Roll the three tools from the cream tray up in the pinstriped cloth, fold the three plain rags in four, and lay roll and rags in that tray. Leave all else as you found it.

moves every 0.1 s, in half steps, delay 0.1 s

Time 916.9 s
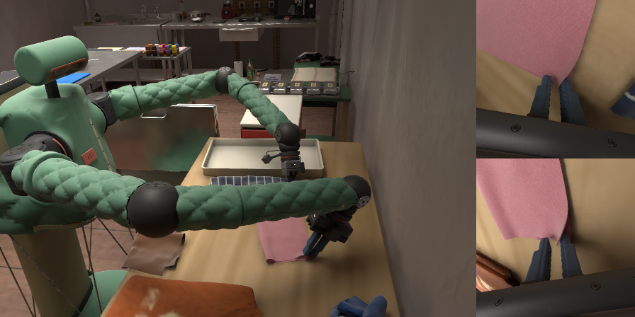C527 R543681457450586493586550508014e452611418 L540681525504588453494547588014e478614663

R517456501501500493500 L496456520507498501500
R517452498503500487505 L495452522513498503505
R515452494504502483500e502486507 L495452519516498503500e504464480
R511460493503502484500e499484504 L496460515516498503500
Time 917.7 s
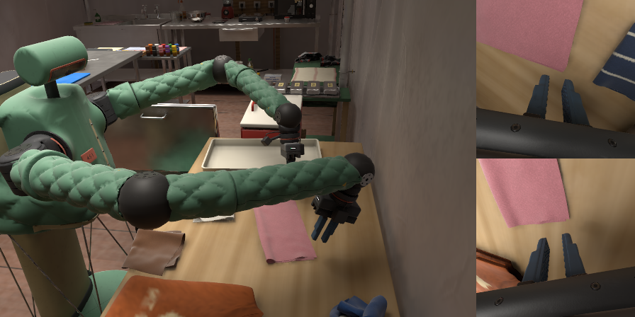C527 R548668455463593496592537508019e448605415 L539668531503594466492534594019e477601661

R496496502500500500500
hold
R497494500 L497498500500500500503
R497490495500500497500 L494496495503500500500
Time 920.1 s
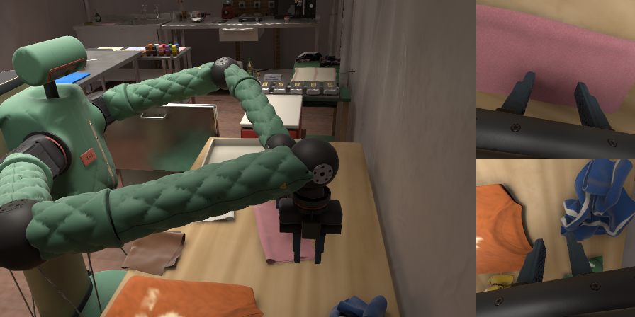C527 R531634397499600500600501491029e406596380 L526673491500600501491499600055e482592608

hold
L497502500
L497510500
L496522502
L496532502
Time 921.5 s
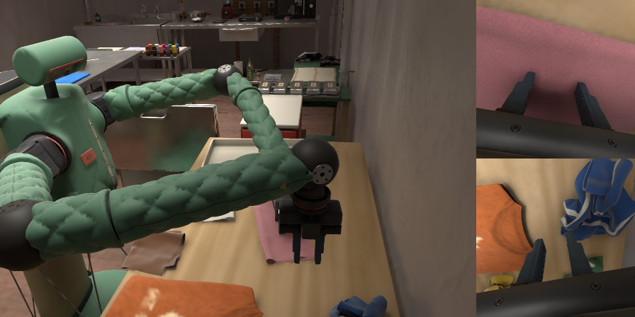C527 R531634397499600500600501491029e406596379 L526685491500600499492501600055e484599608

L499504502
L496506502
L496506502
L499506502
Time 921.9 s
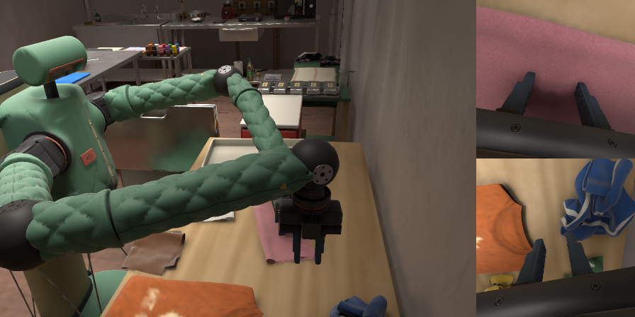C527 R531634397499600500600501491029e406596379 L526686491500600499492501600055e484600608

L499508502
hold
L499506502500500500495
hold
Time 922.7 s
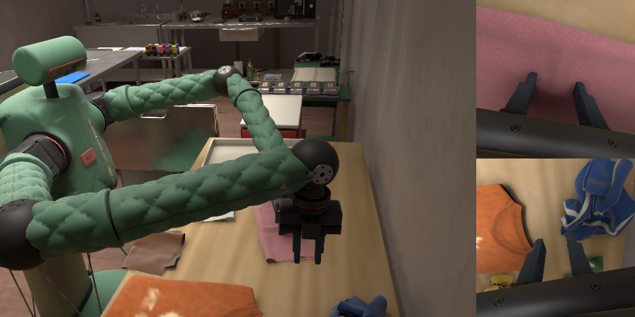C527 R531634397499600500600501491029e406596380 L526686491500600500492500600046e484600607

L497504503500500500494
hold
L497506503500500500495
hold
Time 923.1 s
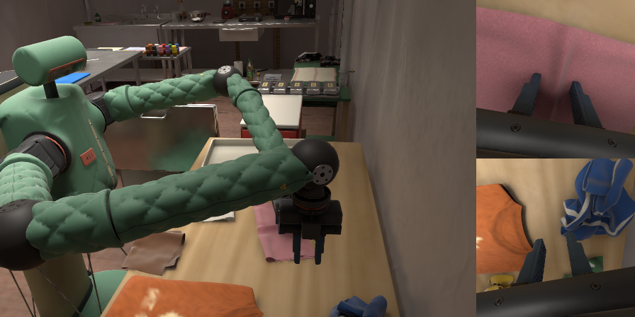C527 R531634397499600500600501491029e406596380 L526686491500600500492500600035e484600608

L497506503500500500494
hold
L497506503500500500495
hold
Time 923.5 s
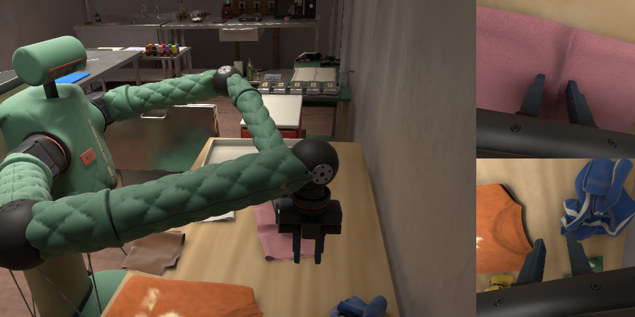C527 R531634397499600500600501491029e406596380 L526686491500600500491500600025e484600608

L497504503500500500494
hold
L497506503500500500495
hold
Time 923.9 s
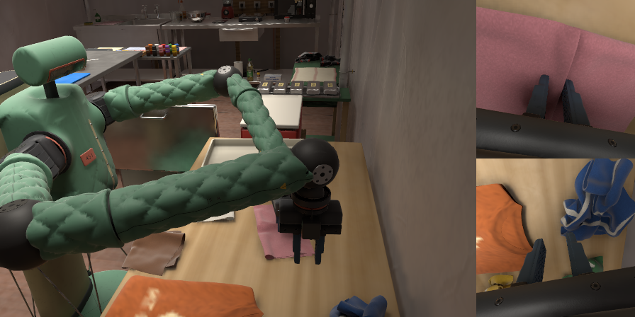C527 R531634397499600500600501491029e406596380 L526686491500600500491500600016e484600608

L497506503500500500494
hold
L497506503500500500495
hold
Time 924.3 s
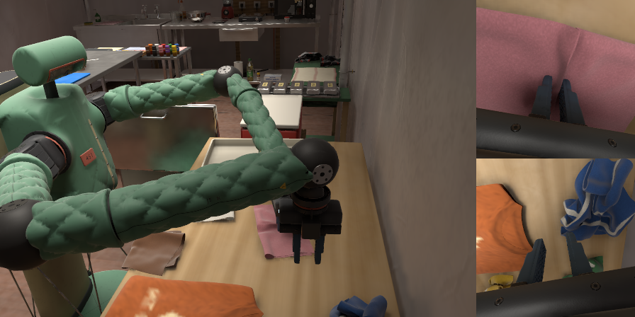C527 R531634397499600500600501491029e406596380 L526686491500600499491501600009e484600608

hold
L499506504502500501495
L497506503502500501495
hold
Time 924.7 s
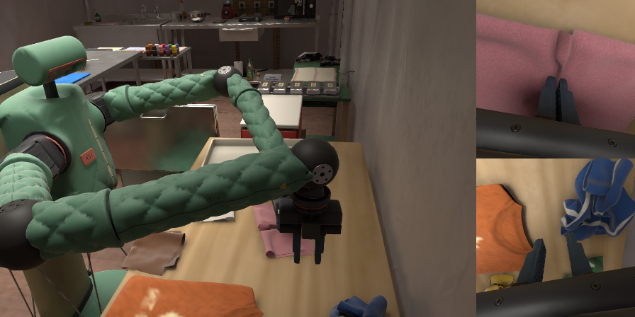C527 R531634397499600500600501491029e406596380 L526686491500600500491500600003e484600608

hold
hold
L497506503500500500490
hold
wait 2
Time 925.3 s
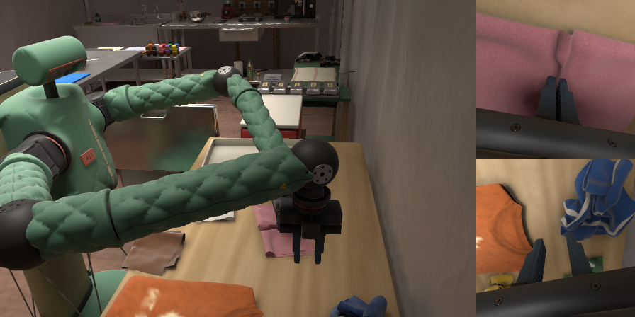C527 R531634397499600500600501491029e406596380 L526686491500600500491500600003e484600608

hold
L497494503
L497490503
L497474503
L497456503
L497442503
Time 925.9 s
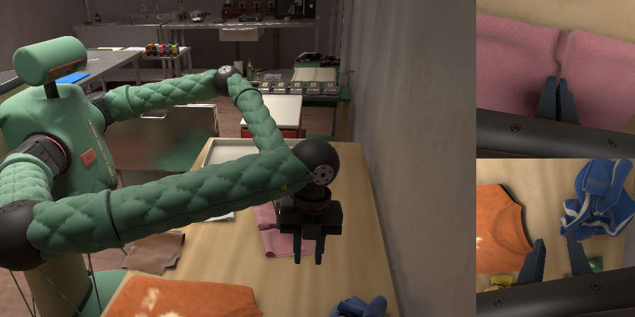C527 R531634397499600500600501491029e406596379 L526683491499600500491500600003e484598608

L497436503501500498500
L499432504
L499434504
L499436504500498500500e493478486
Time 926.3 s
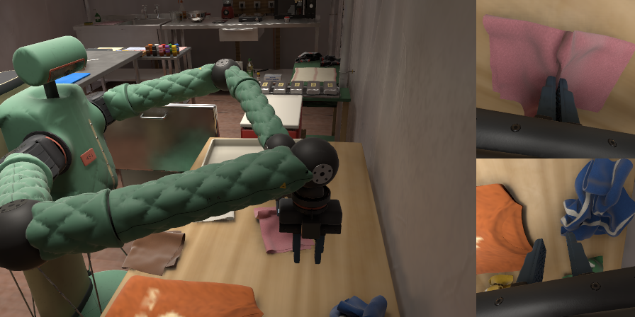C527 R531634397499600500600501491029e406596379 L526670491500600500491500600003e482591609

L498434506500496500500
L499430507500494500500
L499432510500494500500
L500434513500494500500
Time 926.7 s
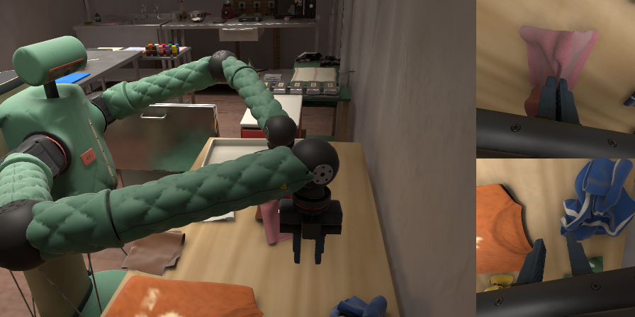C527 R531634397499600500600501491029e406596379 L526656492500600500488500599003e480584611

L501438514500492500500
L500444518500488500500
L501446524500482500500
L502450535500476500500e492480509
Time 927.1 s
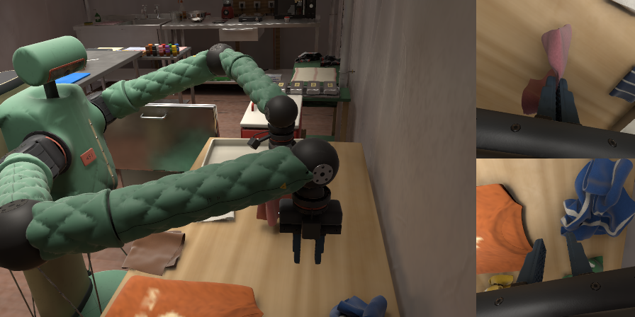C527 R531634397499600500600501491029e406596379 L526645495500600500483500598003e478579613

L504454545500474500500
L504458548498476499500
L503470544500480500500
L503478534500484500500
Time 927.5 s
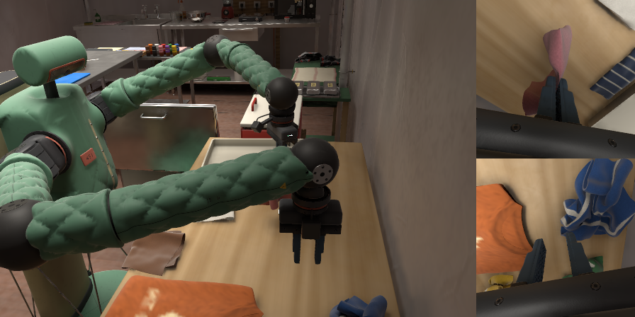C527 R531634397499600500600501491029e406596379 L528635504501600500464500593003e475572622

L502484523500490500500
hold
L499496504500498500500
hold
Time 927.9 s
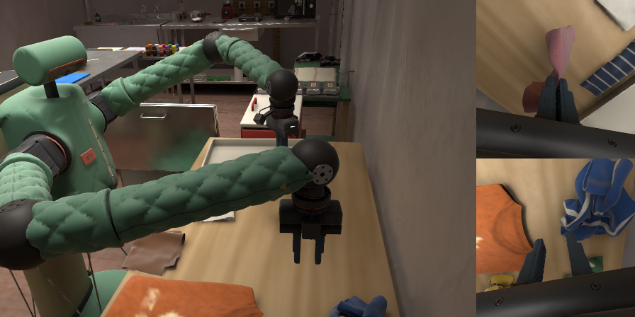C527 R531634397499600500600501491029e406596379 L528633508500600500458500591003e475571624

hold
hold
hold
hold
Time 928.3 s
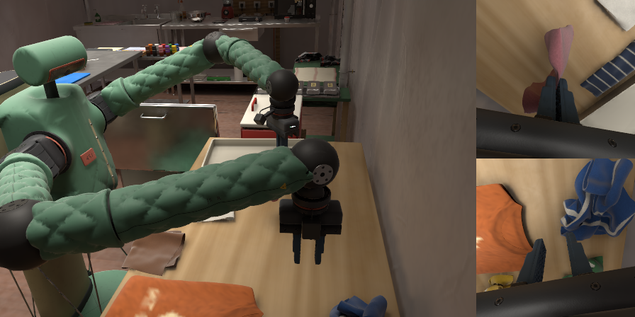C527 R531634397499600500600501491029e406596379 L528633508500600500458500591003e475571624

hold
hold
hold
hold
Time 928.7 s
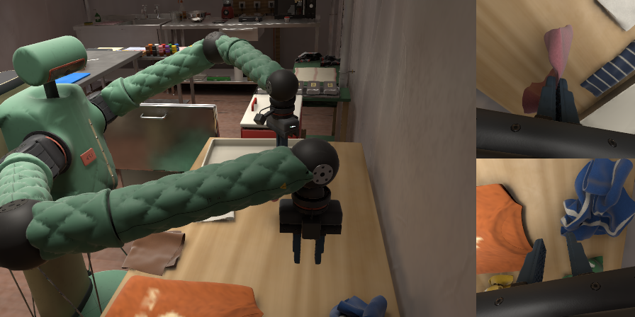C527 R531634397499600500600501491029e406596379 L528633508500600500458500591003e475571624

hold
hold
hold
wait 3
L498496512500496500500
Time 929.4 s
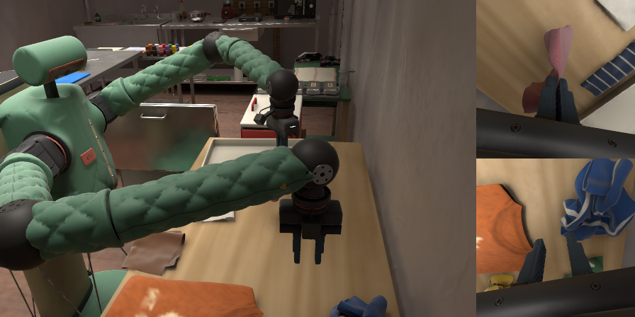C527 R531634397499600500600501491029e406596379 L528633508500600500458500591003e475571624

L501494524500492500500
L505492544500486500500
L510490560500480500500e498502527
L511490577499472502500e493498543
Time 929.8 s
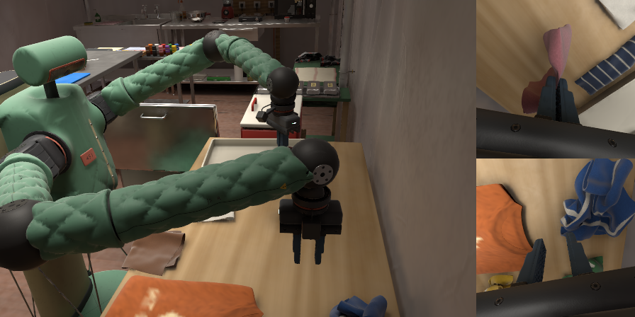C527 R531634397499600500600501491029e406596379 L530632516500600500449500586003e473570631

L513490584499470502500
L515490588500468500500
L514494587500468500500
L509496586500470500500e489502551
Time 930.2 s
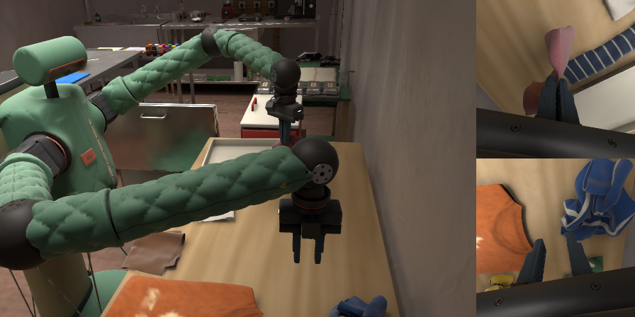C527 R531634397499600500600501491029e406596379 L533631534500600500431500572003e470569645

L509496589500468500500
L508494590500468500500
L507498592500470500500
L507498597500470500500e482506553
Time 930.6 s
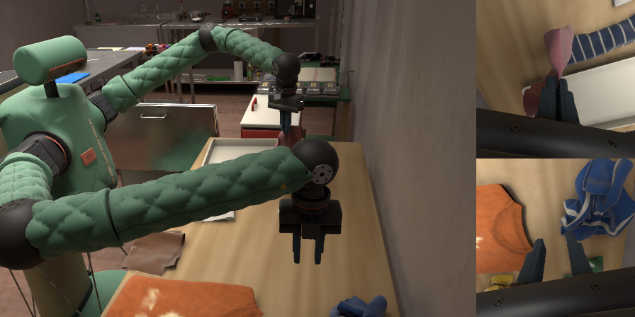C527 R531634397499600500600501491029e406596379 L535630551500600499417500556003e466568656

L506500599500470500500e481506551
L506502602500470500500e479510553
L507508604502470501500
L506508596500470500500
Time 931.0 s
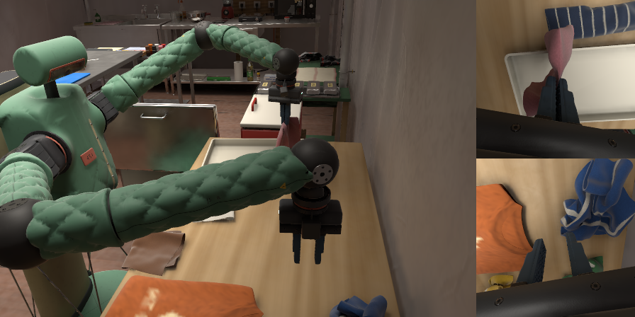C527 R531634397499600500600501491029e406597379 L538632575500600499406500534003e458569675

L505512588500472500500
L504516571500474500500e490512528
L504522555502474501500e496512517
R497496500 L500536534503482500500e506520508
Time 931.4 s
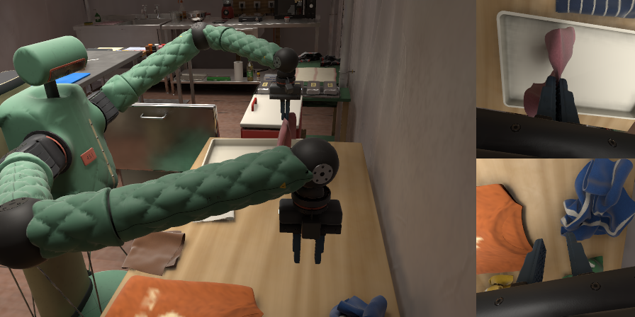C527 R531634397499600500600501491029e406597379 L539635589500600499401500516003e454570684

L499554523501490498500e513528503
L500548516
L498532509500496500500
hold
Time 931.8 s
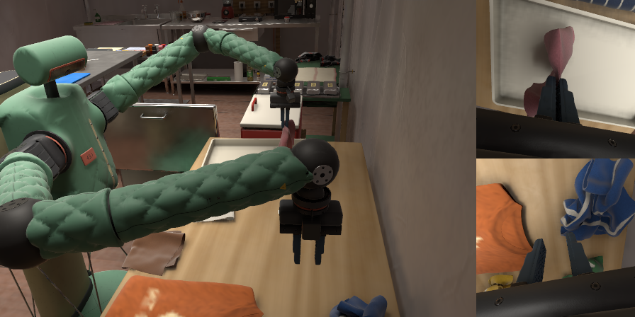C527 R531634397499600500600501491029e406596379 L539646594500600500400500509003e454574687

L497502500
hold
hold
hold
hold
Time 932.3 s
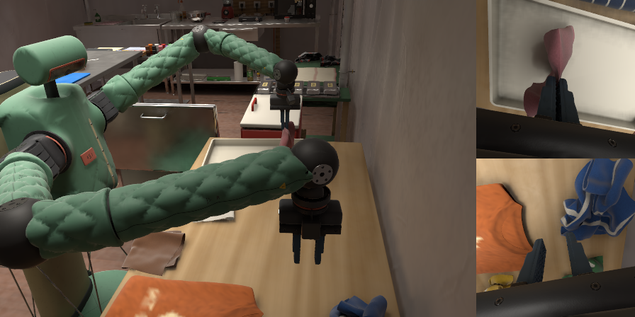C527 R531634397499600500600501491029e406596379 L539646594500600500400500509003e454575687

hold
L497496503
hold
hold
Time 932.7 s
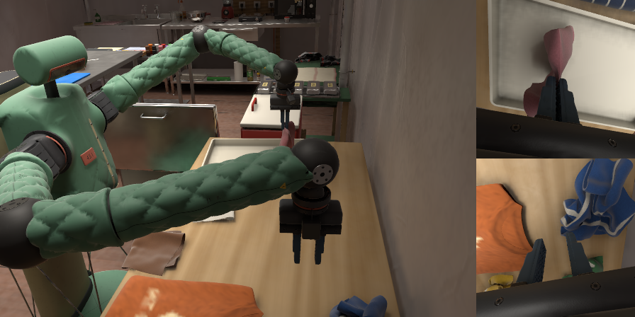C527 R531634397499600500600501491029e406596379 L539646594500600500400500509003e454575687

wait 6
L493502502498500499500
L487506503498500496500
L481516505498500490500
L471522504499500486500
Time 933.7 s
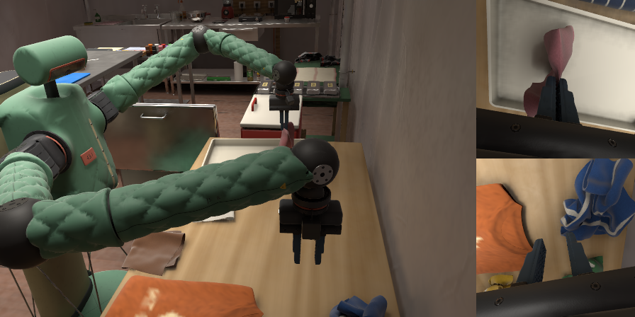C527 R531634397499600500600501491029e406596379 L538648594502600500400502509003e452575690

L464526506498500483500
L459530505497500482500e485508524
L455532507496500483500
L452528504497500485500
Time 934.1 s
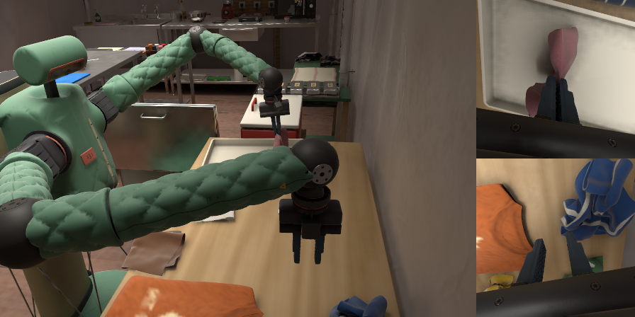C527 R531634397499600500600501491029e406596379 L531654594513599498401513509003e448576695

L451528506499500486500
L451526506499500486500
L451524506499498486500
L451522506499498486500e488506514
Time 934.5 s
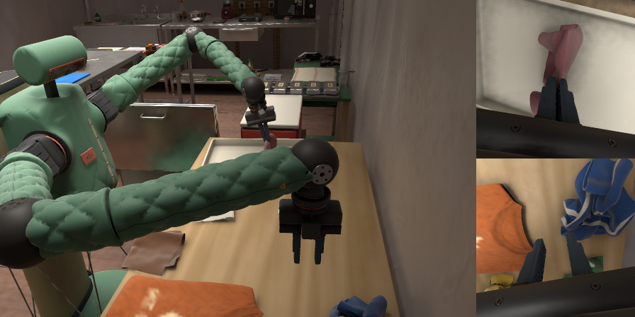C527 R531634397499600500600501491029e406596379 L520661595526597497404526509003e442579704

L451524506499500489500e489508517
L451524506499500489500e492514516
L451526506498500490500e493516515
L450526507499500492500e494516513
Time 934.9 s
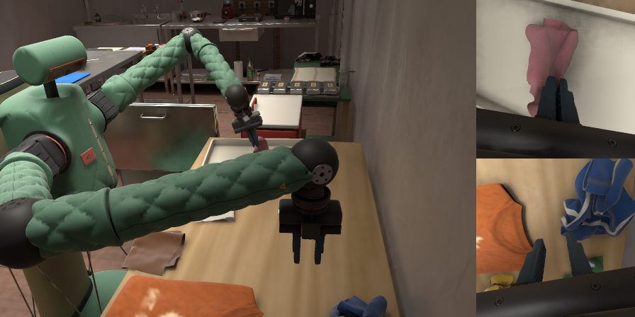C527 R530634397499600500600501491029e406597379 L511666596533594497406534508003e438580708

L448526506499500492500e495516512
L448524506499500492500e497536519
L448522506499500492500e499554523
L448522506499500492500
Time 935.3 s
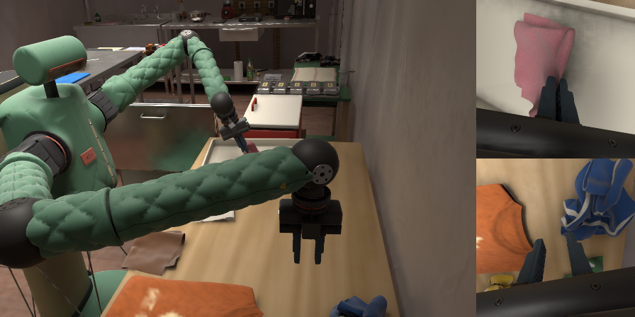C527 R531634397499600500600501491029e406597379 L499672597540591496409540508003e435587715

L448520506498500493500
L445518506499500494500
L442518507499500494500
L445516506499500494500e496514507
